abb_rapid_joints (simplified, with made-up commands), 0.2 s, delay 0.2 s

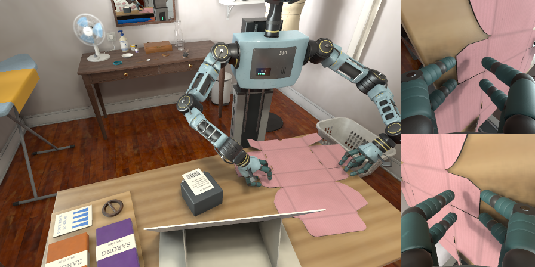R joints 39 38 -47 82 88 -73 111, 500 -118 807, -3 64 -77, 3 -77 -64, 33, tips 19 -25 132, 19 24 130, -19 24 131, -19 -25 131. L joints 40 58 -54 81 108 -69 97, 487 251 808, 2 -65 -76, 2 -76 65, 34, tips 18 26 131, 19 -24 131, -19 -25 131, -19 25 131. Torso joints 677. Base. Camera 1134 -413 1520, -80 6 -60, 9 100 -2
T_ROB_R: MoveAbsJ [38.5,37.9,-46.8,82.1,88.5,-72.8,110.8], v10, fine, tool0;
T_ROB_R: g_MoveTo 33.2;
T_ROB_R: Set_thumb [18.5,-25.5,131.5];
T_ROB_R: Set_index [18.6,23.9,130.4];
T_ROB_R: Set_middle [-18.6,24.0,130.5];
T_ROB_R: Set_ring [-18.6,-24.8,131.3];
T_ROB_L: MoveAbsJ [40.5,57.6,-53.9,80.7,108.0,-68.9,97.0], v10, fine, tool0;
T_ROB_L: g_MoveTo 33.8;
T_ROB_L: Set_thumb [18.3,25.5,131.3];
T_ROB_L: Set_index [18.6,-24.4,130.7];
T_ROB_L: Set_middle [-18.6,-24.6,130.7];
T_ROB_L: Set_ring [-18.6,25.1,131.2];
Set_torso [677.1];
Set_base [0.0,0.0,0.0];

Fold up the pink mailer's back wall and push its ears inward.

T_ROB_R: MoveAbsJ [38.4,37.5,-47.1,81.9,88.0,-72.3,111.1], v10, fine, tool0;
T_ROB_R: g_MoveTo 35.4;
T_ROB_R: Set_index [18.6,26.7,132.2];
T_ROB_R: Set_middle [-18.6,25.7,131.3];
T_ROB_R: Set_ring [-18.6,-25.2,131.0];
T_ROB_L: MoveAbsJ [40.6,57.0,-54.2,80.3,107.4,-68.6,97.1], v20, fine, tool0;
T_ROB_L: g_MoveTo 35.0;
T_ROB_L: Set_thumb [18.3,25.9,131.3];
T_ROB_L: Set_index [18.6,-26.1,131.3];
T_ROB_L: Set_middle [-18.6,-25.6,130.7];
T_ROB_L: Set_ring [-18.6,26.2,131.0];
Set_base [0.0,0.1,0.0];
